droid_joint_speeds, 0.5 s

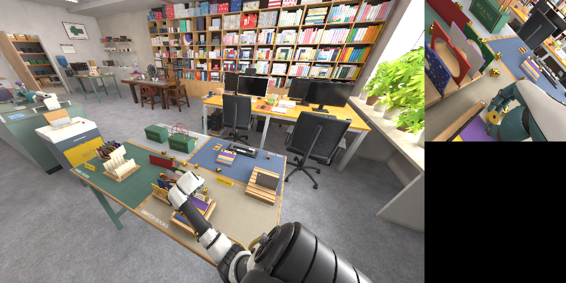R joints 12 8 99 -20 -87 49, 470 -351 77, 1 1 -100, 62 -79 -1, 16, tips 15 31 124, 24 61 125, 7 63 125, -10 42 56, -22 41 51. Torso joints 428. Base. Head -46 32. Camera 55 -67 712, 59 -60 -54, -72 -70 0

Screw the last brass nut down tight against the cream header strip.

[0.39, -0.16, -0.61, -0.44, -0.59, 1.19, 0.99, 0.000, 0.000, 0.000, 0.000, 0.000, 0.000, 0.000, 0.000, 0.000, 0.000, 0.000, 0.000, 0.000, 0.000, 0.000, 0.000, 0.000, 0.000, 0.000, 0.00, 0.00]
